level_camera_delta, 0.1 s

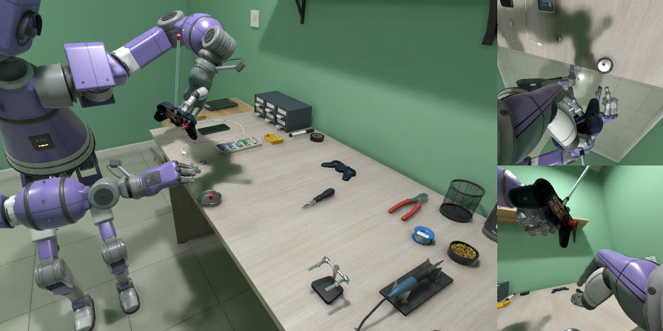R -153 423 682, 62 44 65, 72 -64 -26, 8, tips 15 30 125, 15 63 126, 7 44 72, -10 40 66. L -168 272 712, -38 38 -84, 28 -82 -50, 37, tips 15 -18 124, 21 -65 125, 4 -76 125, -12 -76 121. Camera 550, 0 50 86, 100 -1 0

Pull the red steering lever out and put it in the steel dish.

R481468475515496473500t499500500i500500500m500500502r500500500 L500500500500500500485t499469491i500508498m499515496r501506499
